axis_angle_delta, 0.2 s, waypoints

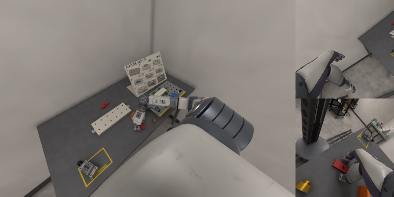R 374 -245 15, 0 -1 -100, -29 96 -1, 35, tips 15 22 124, 24 71 125, 6 72 125, -10 40 66, -22 39 60. L 332 511 484, 0 0 -100, -100 0 0, 96, tips 15 12 123, 21 -106 124, 4 -106 125, -13 -107 122, -28 -104 102. Base. Head -45 50. Camera 104 -54 722, 45 -45 -77, -71 -71 0

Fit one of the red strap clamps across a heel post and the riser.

right position: 0.0 0.0 0.0; gripper: 2.8; thumb: 0.0 0.4 0.0; index: 0.0 -0.5 0.0; middle: 0.0 -0.4 0.0; ring: -0.1 0.0 0.0; little: 0.1 0.0 0.0
base: 0.0 0.0 0.0
head: 0.1 0.0
